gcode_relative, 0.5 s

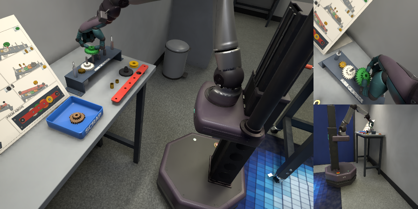R 617 81 938, 0 0 -100, 99 11 0, 12, tips 17 27 107, 18 64 108, 6 44 66, -10 42 59, -22 41 53. Base. Camera 229 742 1357, 11 -72 -68, -96 -25 10

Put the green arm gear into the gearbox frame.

G91 G1 X-0.2 Y-0.4 Z-18.9 A0.0 B0.5 C0.0 S9.1
